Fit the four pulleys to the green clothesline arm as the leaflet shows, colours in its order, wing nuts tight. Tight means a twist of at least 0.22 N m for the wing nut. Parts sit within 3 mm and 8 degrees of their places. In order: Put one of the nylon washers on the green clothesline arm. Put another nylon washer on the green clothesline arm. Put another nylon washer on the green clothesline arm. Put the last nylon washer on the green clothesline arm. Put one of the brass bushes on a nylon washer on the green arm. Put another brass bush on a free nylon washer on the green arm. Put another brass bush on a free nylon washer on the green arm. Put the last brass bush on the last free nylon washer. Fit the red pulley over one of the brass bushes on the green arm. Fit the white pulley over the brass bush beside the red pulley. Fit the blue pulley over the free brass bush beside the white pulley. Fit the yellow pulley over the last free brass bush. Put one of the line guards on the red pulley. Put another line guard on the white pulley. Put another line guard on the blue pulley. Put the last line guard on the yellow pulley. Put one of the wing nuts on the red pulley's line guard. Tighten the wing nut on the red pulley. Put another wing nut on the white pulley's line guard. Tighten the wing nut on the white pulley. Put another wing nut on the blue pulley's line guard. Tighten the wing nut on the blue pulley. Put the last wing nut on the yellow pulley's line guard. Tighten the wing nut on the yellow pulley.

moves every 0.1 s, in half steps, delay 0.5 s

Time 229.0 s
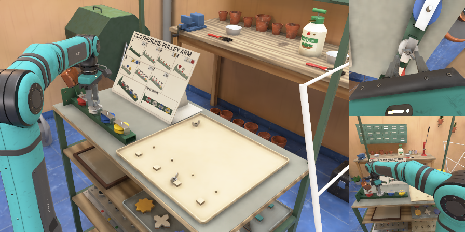C529 R423654541501600500481500402039

R548498495500486500500
R541498479500484498500
R526498463500484498500
R507496452500484498500
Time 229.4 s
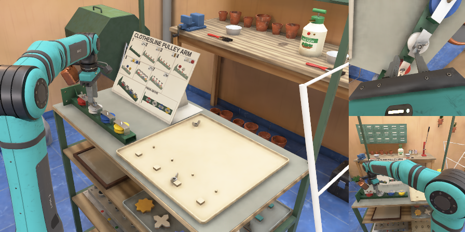C529 R424654547500600500489500401039

R490496450500486500500
R469496461500484500500
R453498476500484500500
R444498492500484500500
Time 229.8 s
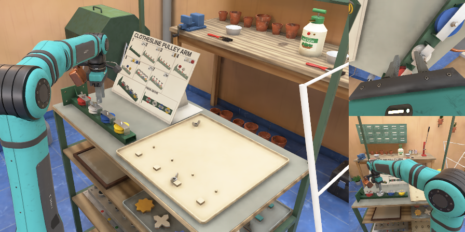C529 R432655546500600500499500400038

R450498499500486500509
R487498494
R524498487
R535498485
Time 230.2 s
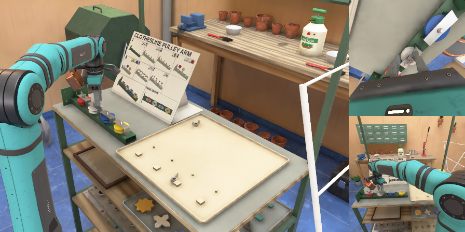C529 R428655538500600500510500400038

hold
hold
hold
R500496498500500500460
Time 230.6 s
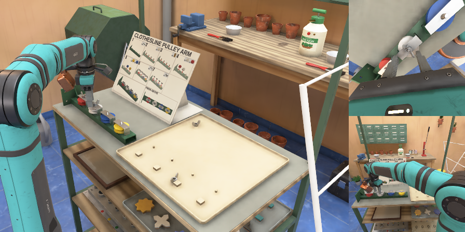C529 R423655538501600500516500401047

R500496498500500500460
R500496498500500500460
R498498498500500500479
hold
hold
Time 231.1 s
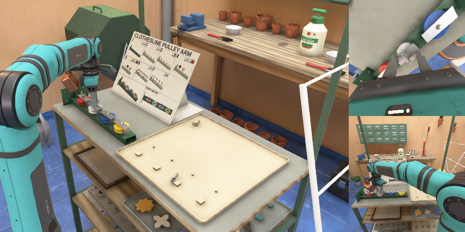C529 R427655537500600500516500401047

R499498496500506500500
R499498496500542500500
R499498496500582500500
R500498496500610500500
R500498496500620500500
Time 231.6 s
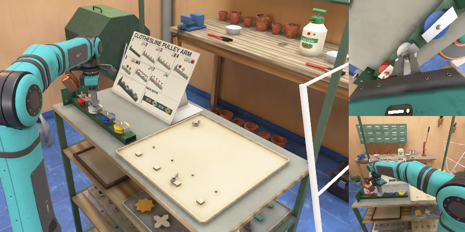C529 R427655537500600500516500401016

R499498496500622500500
R498498496500618500500
R499498496500602500500
R498498496500584500500
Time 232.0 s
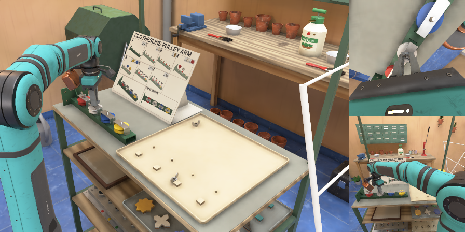C529 R427655537500600500475500403016

R499498497500572500500
R499498497500566500500
R499496497500546500500
hold
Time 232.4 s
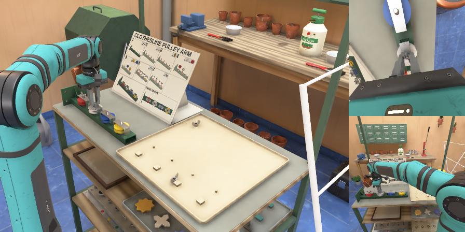C529 R427655537500600500417500444016

hold
hold
R499496496500504500516
hold
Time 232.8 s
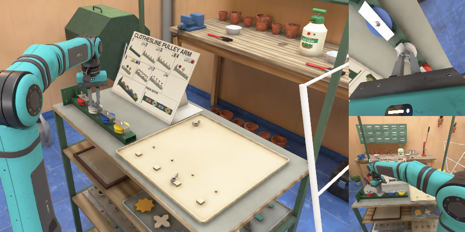C529 R427655537500600500402500480016

hold
R500498498
R500496498
R503478496
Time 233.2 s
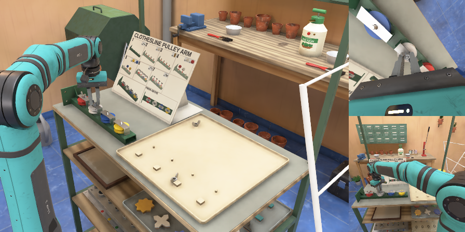C529 R427655537500600500402500483023

R508456491
R532442475502506500500
R560442455500514500500
R586456438500522500500
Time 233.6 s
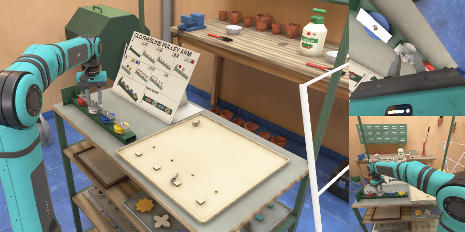C529 R427655537500600500401500484032

R600474430500526500500
R605486427500528498500
R608488425500528498503
R608488424500528498500
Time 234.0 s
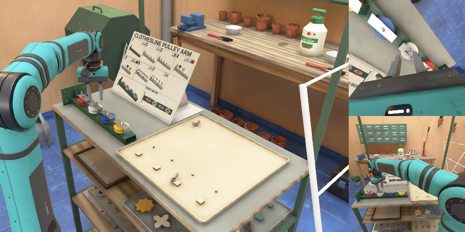C529 R430647535500600500401500486032

R609488423500528498495
R610490422500528498500
R609490423498528498500
R608490424498528498500
